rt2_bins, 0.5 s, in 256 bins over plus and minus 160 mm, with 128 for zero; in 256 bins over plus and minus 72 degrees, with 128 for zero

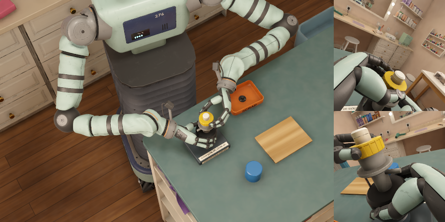R 474 59 95, -15 89 -42, 99 17 0, 63, tips 13 2 104, 17 77 105, 4 78 105. L 475 58 182, 23 -94 -26, -97 -24 1, 36, tips 15 -14 105, 18 -65 105, 2 -61 104. Camera 1239 -251 1565, -52 12 -85, 34 94 -7

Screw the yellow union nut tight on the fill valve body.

0 128 128 128 128 128 128 105 128 128 128 128 128 128 128 128 128 128 128 129 128 128 123 187 128 128 128 128 128 128 128 127 129
